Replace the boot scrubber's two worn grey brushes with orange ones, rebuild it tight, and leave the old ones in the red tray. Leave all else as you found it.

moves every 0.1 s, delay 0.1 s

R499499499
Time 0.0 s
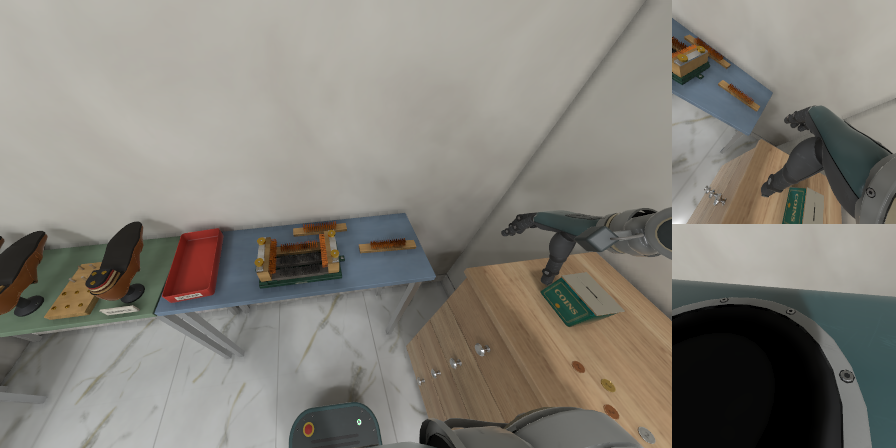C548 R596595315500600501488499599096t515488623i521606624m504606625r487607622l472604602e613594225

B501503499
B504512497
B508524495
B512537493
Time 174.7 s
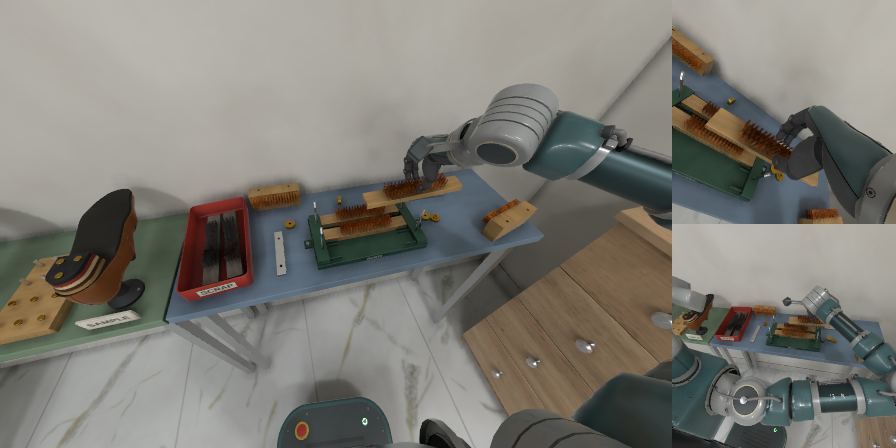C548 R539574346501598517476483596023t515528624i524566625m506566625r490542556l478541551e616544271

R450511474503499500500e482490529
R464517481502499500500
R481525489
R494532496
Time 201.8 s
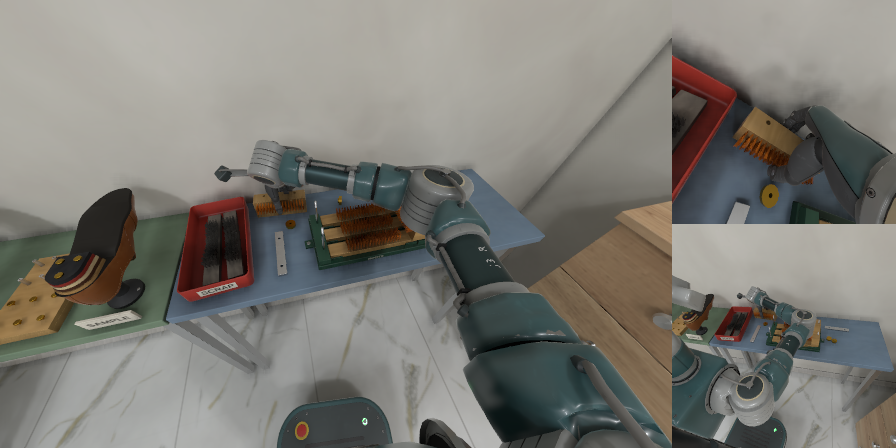C548 R456611371500600500483500599054t515513625i523581626m506581625r490540565l479539559e540564319

R500498499t501520497i499487498m500488498r500500497l501500497
R500489498r500500497e500491501
R502477497500497500500r500500497l500500498
R509464491501487500500r500500497l500500498
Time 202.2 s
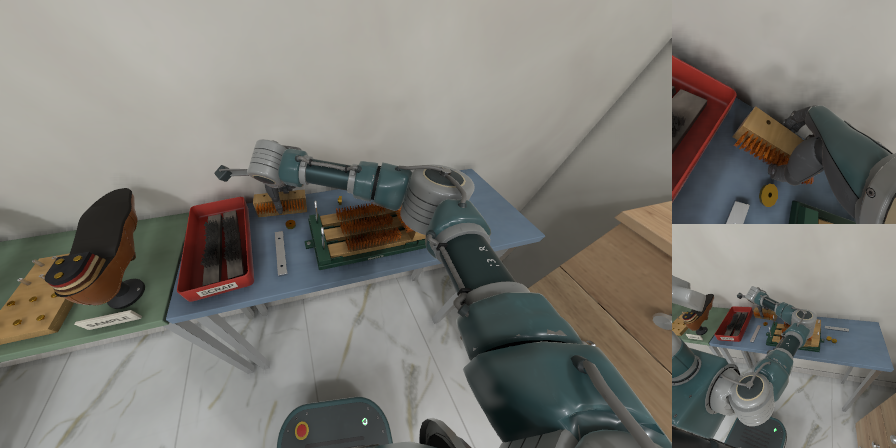C548 R456610371500600500483500599052t515513625i523580625m507580625r491540561l480539555e540563319

R518457484500475500500
R528454478500464500500r500501498l500501498
R533456474500457500500
R536459471500452500500
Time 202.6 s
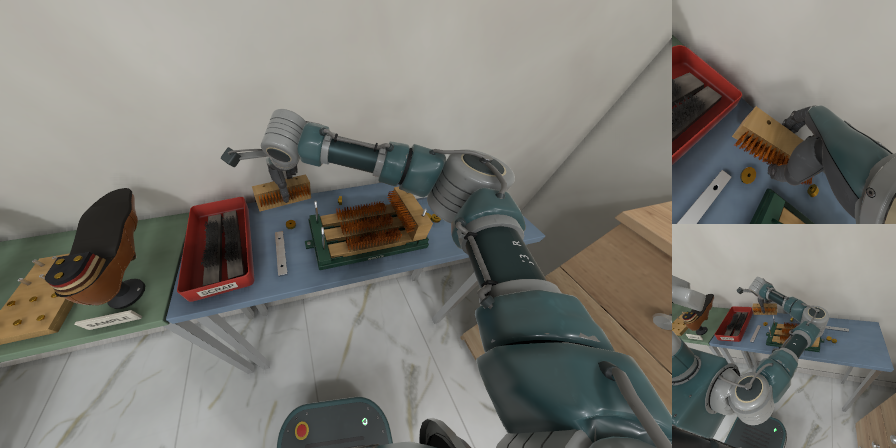C548 R463594365500600500453500588052t515513625i524580625m507580625r491540558l479540553e554556319

R537462469500449500500t500521497r499501499l500501499
R537468468500448500500
R537474469499449501500e526501489
R534485471499452501500r500501499l500501499
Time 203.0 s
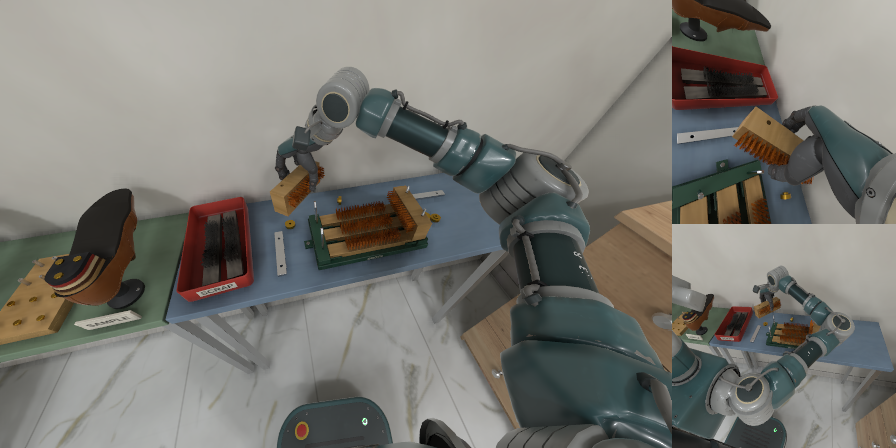C548 R478579353500600502407500537052t515513625i524580625m507580625r490541557l479541551e573555313

R530496475499458500500
R520510482499471500500
R509516490499485500500i500489499r500502499
R503513496
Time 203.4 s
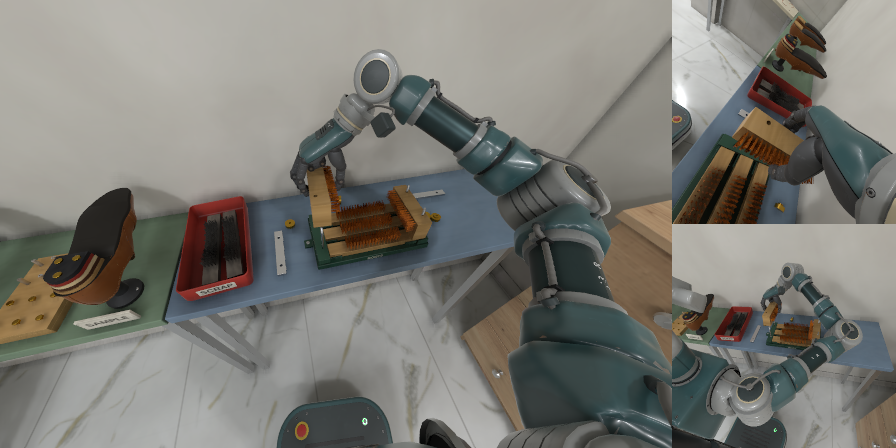C548 R491576344499600501402499481052t514513625i524580625m507580625r490542556l478542551e578557311

R500505498
hold
hold
R498499497501500500500
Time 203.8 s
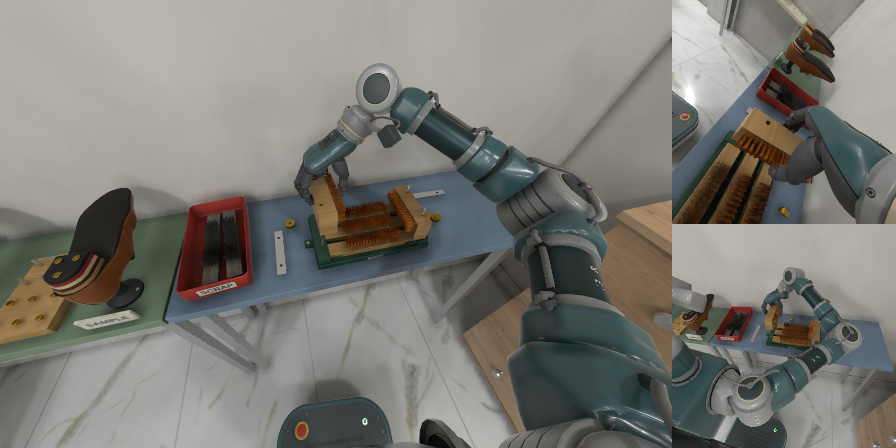C548 R492580343499600501403499476052t514513625i524580625m507580625r490543555l478542551e579560310

R497500496502501500500
R498502497
R499503498
R499504499t502521497m499489498
